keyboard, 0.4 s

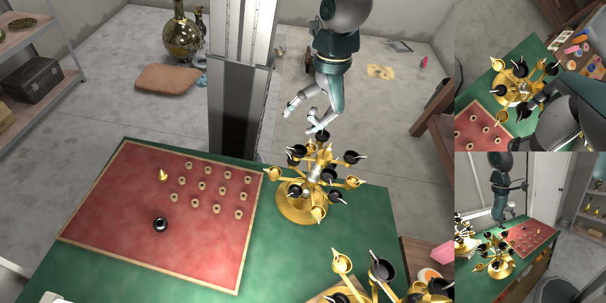R 176 395 420, -54 84 -2, 82 53 -22, 35, tips 15 13 125, 16 81 126, 6 44 74. Base. Camera 700, 3 77 64, 100 -3 0

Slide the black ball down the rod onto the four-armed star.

> a85 f30 s36 k5 e31 l6 x1
